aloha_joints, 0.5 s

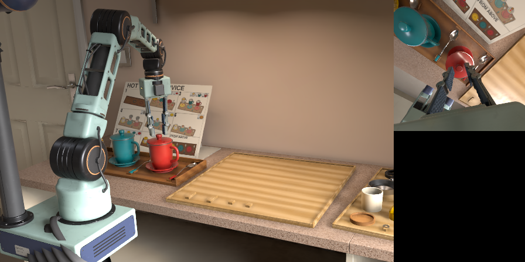R joints -3 28 15 85 -7 69 -34, 546 124 960, -1 0 -100, 80 -60 -1, 34. Torso joints 259. Base. Camera -829 -866 1411, 82 50 -27, 50 -86 -6
[-0.057, 0.486, 0.254, 1.477, -0.126, 1.204, -0.601, 0.25, 0.259, 0.000, 0.000, 0.000]

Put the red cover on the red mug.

[-0.019, 0.282, 0.269, 1.585, -0.077, 1.291, -0.630, 0.67, 0.259, 0.000, 0.000, 0.000]
